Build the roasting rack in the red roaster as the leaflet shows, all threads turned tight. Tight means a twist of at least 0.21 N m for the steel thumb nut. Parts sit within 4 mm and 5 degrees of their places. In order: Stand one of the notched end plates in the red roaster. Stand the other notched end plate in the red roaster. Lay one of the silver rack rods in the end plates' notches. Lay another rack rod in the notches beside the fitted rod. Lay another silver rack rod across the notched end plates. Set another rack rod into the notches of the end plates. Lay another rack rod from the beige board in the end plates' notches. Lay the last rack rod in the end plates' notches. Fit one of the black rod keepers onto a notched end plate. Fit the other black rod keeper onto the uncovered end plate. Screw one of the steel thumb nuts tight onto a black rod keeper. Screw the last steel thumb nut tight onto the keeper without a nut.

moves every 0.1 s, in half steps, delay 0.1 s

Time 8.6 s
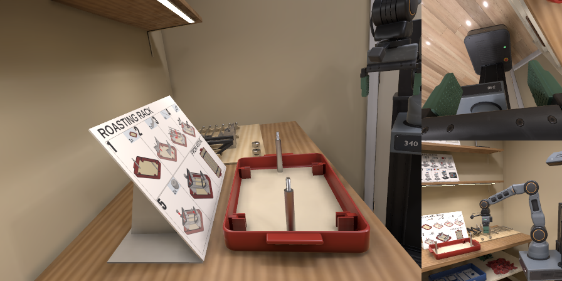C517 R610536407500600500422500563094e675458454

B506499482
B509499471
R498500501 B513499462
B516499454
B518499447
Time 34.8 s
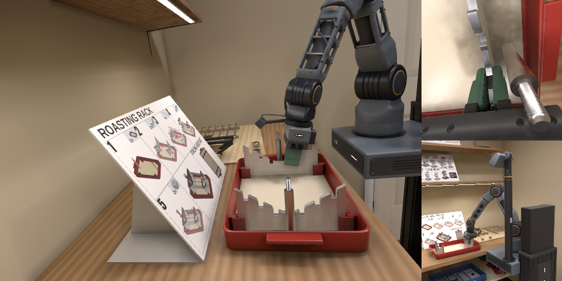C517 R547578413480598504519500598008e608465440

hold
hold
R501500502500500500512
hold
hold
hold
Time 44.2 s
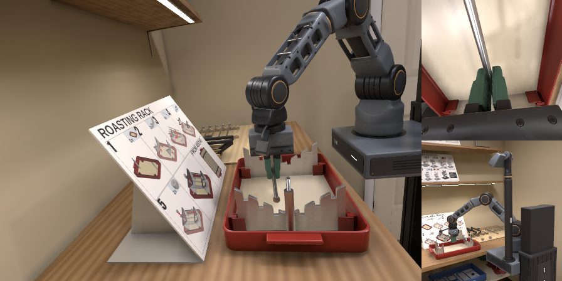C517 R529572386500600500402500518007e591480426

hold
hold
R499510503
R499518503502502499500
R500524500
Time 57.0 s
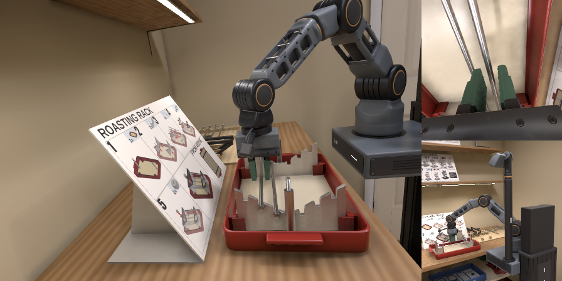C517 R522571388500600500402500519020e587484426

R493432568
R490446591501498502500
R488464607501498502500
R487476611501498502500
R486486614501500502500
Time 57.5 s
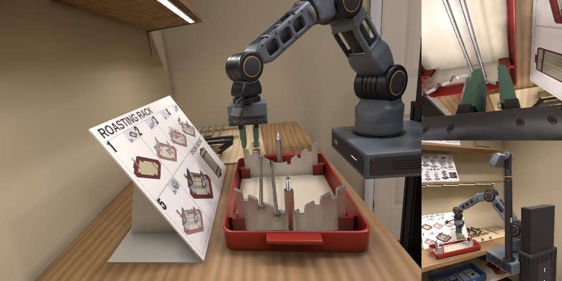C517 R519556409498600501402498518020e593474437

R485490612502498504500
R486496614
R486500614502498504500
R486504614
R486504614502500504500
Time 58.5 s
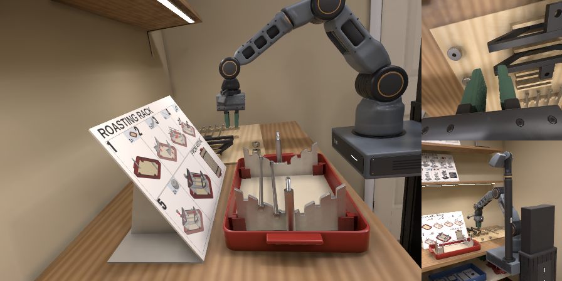C517 R513557468494600501401493515020e593471460

R485516612
R485518612502498504500
R485520612
R487520611
R487522611502500504500
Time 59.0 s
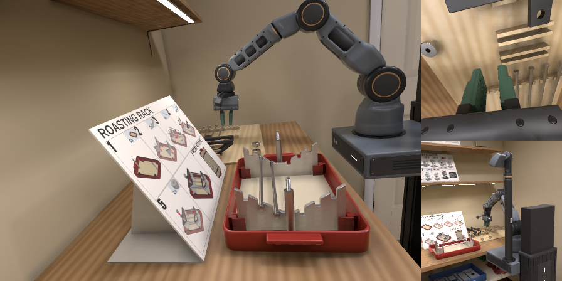C517 R509562497491600501401491514020e588476471

R485524612
R485524612502498504500
R486526609
R488528607502498504500
R486530603
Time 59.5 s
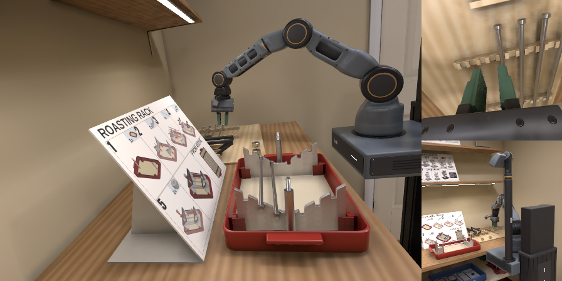C517 R506568526489599501402489513020e582487486

R487532594502500504500
R491530568
R495524541
R496512517
hold
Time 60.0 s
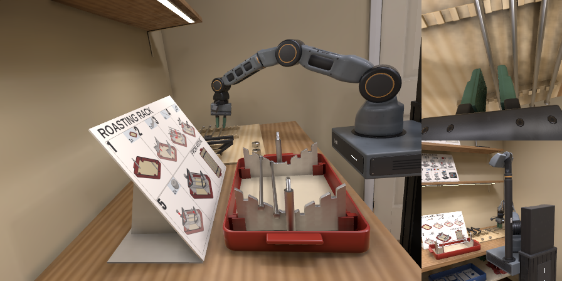C517 R505575545487599502402487513020e578502497

hold
hold
hold
R498516501
R496532502
R494540502
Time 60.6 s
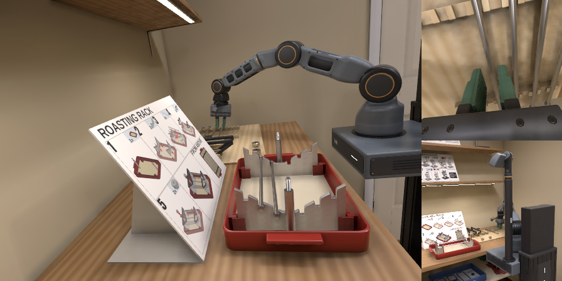C517 R504578545487599502402487513020e578503497

R494534500
R497522499
hold
hold
R500500500
R498500501500500500480
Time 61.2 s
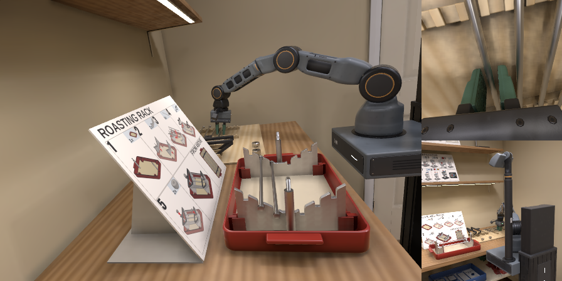C517 R503583545487599502402487513020e576507498

hold
R500500500
hold
hold
hold
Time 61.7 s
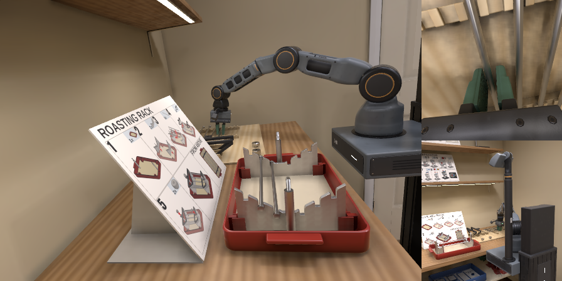C517 R503584545487599502402487513012e576507498

hold
hold
R500498500
R502484499
R502464495
R504444472
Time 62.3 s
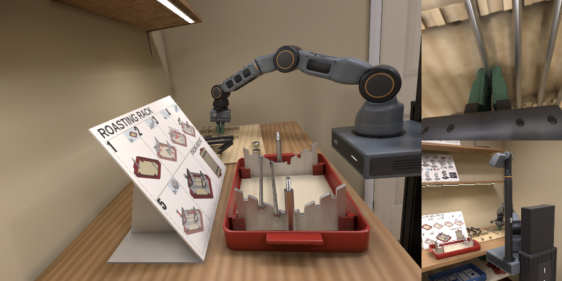C517 R503582545487599502402487513007e576507498

R504434446
R506438420501500497500
R508450404
R507462396498500496500
R508468393498502496500
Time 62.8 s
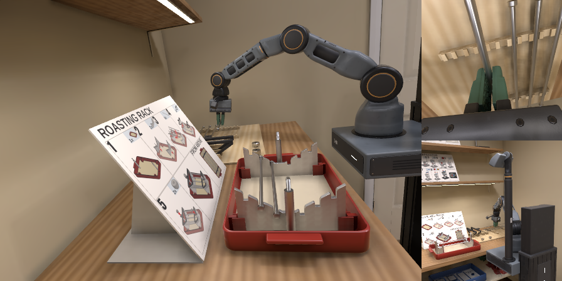C517 R504567527487599503402487513007e581491489

R510474392498502496500
R509478390498502496500
R509482390
R509484390498500496500
R509486390498500496500
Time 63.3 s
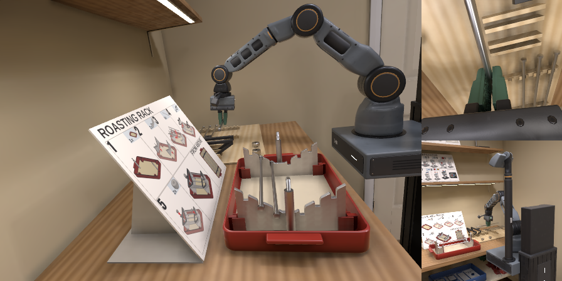C517 R507561499490599502402490514007e586479475

R508488389498500496500
R508490389498502496500
R509490390
R509492390498500496500
R509494390498500496500
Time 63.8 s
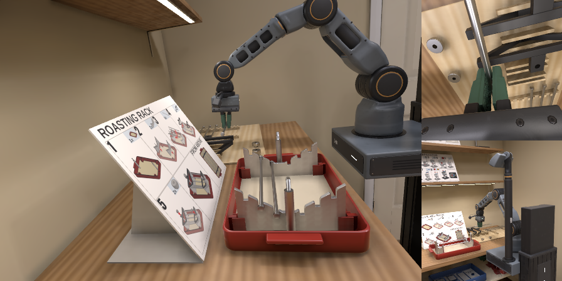C517 R509558470493600502401493515007e589474463

R508494389
R509496390499502498500
R509498390498502496500
R509500390
R508500389498500496500
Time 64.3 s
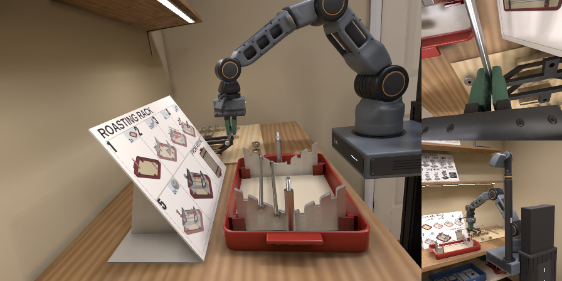C517 R511558441496600502402495517007e590473452

R508500389
R509504390498502496500
R509504390
R509506390
R509510390498500496500
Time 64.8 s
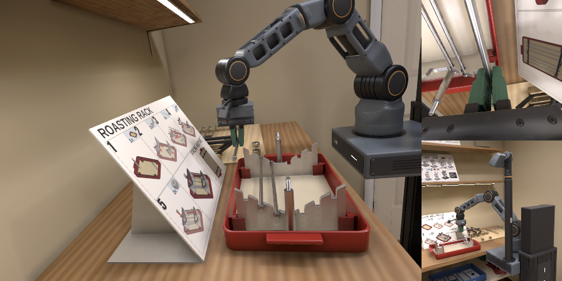C517 R513558412498600502402498518007e589477440

R508514397
R506518409
R506520435497500499500
R503518460
R500510485
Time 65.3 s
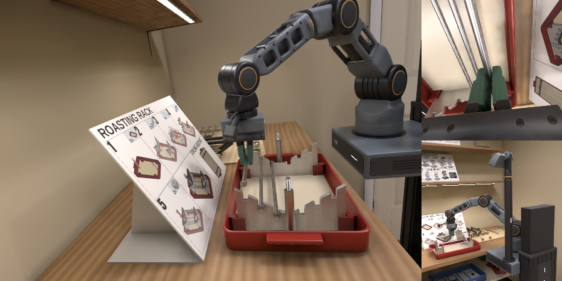C517 R515563390500600501402500518007e586484428

R500504496
hold
hold
R501508502500502500500
R501518502
R501524502
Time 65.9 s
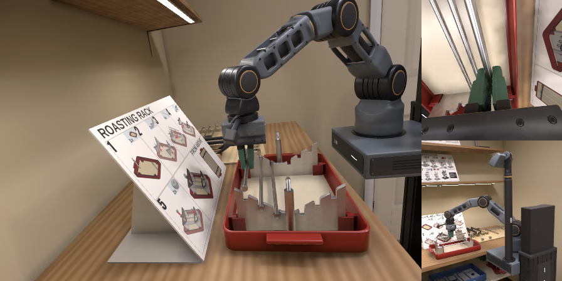C517 R515564388500600500402500518007e585486427

R501524502
R501520502
R500516500
R500510500
hold
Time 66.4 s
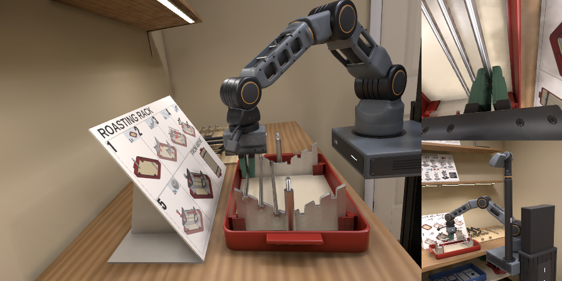C517 R515570389500600500402500519007e584487427

hold
R500500500500500500513
hold
hold
hold
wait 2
